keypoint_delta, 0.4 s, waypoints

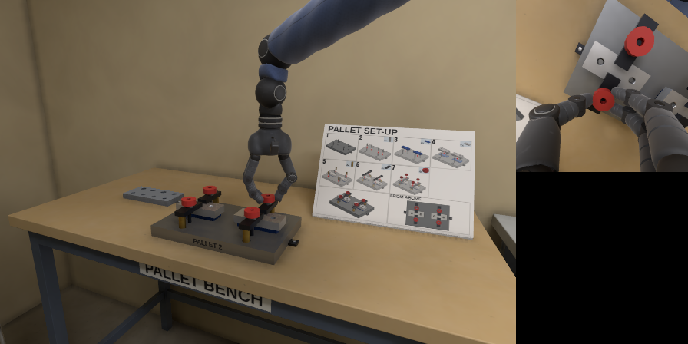R 32 276 797, 0 100 1, -100 0 -6, 27, tips 0 -26 176, 15 25 178, -15 24 178. Base. Camera 1239, 0 26 97, 100 -1 0

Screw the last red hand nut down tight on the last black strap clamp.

R498500498478499475523499524t500515494i500487496m500489496 B500500500
